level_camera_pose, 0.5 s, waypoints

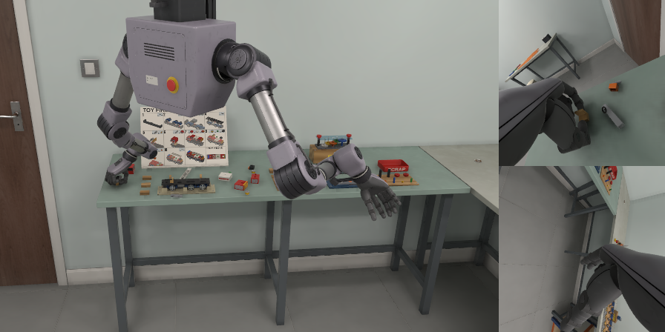R 436 742 1369, 34 76 -55, 57 30 76, 96, tips 15 -12 123, 26 105 124, 5 106 125, -16 106 122, -40 102 103. L -566 932 1949, 0 100 0, 91 0 41, 4, tips 15 -32 108, 22 -58 110, 5 -44 74, -11 -40 66, -27 -38 60. Base. Camera 934, 1 39 92, 100 -2 0
R609686592534576445557530576096t500500500i500500500m500500500r500500500l500500500 L359733737500600500591500541004t500500500i500500500m500500500r500500500l500500500 B500500500

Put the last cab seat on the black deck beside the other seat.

L363716737499600500599501516000t501494497i499506497m500500497r500500497l500500497
